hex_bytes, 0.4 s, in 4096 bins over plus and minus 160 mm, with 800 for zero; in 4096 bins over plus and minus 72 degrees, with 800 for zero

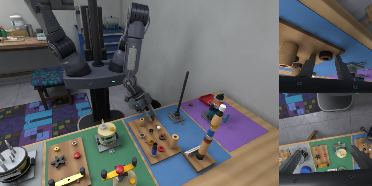R -290 142 622, 0 100 0, 93 0 36, 110. L 98 557 607, 56 76 -33, 51 0 86, 43. Base. Camera 583, 3 56 83, 100 -6 0

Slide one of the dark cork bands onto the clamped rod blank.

800800800800800800000802801807800800800F95800800800
